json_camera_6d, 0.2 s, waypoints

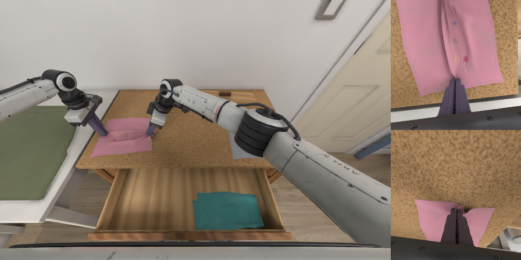R -208 8 623, -51 55 66, 0 77 -64, 3. L -416 13 624, 0 63 77, 2 77 -63, 2. Base. Head 0 50. Camera 1300, 0 -64 -77
{"right": {"position": [-0.208, 0.008, 0.623], "rotation": [0.863, 0.321, 0.390, 0.003, 0.769, -0.640], "gripper": 0.003}, "left": {"position": [-0.416, 0.013, 0.624], "rotation": [1.000, -0.012, 0.012, 0.017, 0.774, -0.633], "gripper": 0.002}, "base": [0.000, 0.000, 0.000], "head": [-0.001, 0.874]}

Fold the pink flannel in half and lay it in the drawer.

{"right": {"position": [-0.207, 0.008, 0.623], "rotation": [0.867, 0.319, 0.382, 0.003, 0.764, -0.646], "gripper": 0.000}, "left": {"position": [-0.417, 0.014, 0.623], "rotation": [1.000, -0.009, 0.012, 0.015, 0.767, -0.641], "gripper": 0.000}, "base": [0.000, 0.000, 0.000], "head": [0.002, 0.873]}
